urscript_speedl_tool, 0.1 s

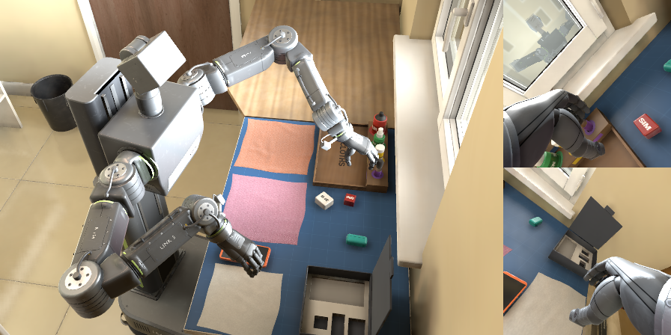R -66 1077 699, 1 100 0, 91 -1 -41, 52, tips 13 7 105, 18 71 106, 3 72 105, -10 72 102, -23 74 92. L 283 1138 1079, 10 99 -1, -95 10 30, 53, tips 12 -6 105, 18 -72 105, 3 -71 106, -10 -72 102, -23 -73 91. Base. Camera 1247, -3 72 69, 100 5 0

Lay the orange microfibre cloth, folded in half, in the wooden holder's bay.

speedl(in_tool([0.201, 0.060, 0.106, 0.02, 0.03, 0.07]), a=5) # right
rq_move(91) # right
set_thumb([0.000, 0.000, 0.000]) # right
set_index([0.000, 0.000, 0.000]) # right
set_middle([0.000, 0.000, 0.000]) # right
set_ring([0.000, 0.000, 0.000]) # right
set_little([0.000, 0.000, 0.000]) # right
speedl(in_tool([0.079, 0.107, 0.029, -0.08, 0.10, 0.14]), a=5) # left
rq_move(88) # left
set_thumb([0.000, 0.000, 0.000]) # left
set_index([0.000, 0.000, 0.000]) # left
set_middle([0.000, 0.000, 0.000]) # left
set_ring([0.000, 0.000, 0.000]) # left
set_little([0.000, 0.000, 0.000]) # left
set_base([0.000, 0.000, 0.00])
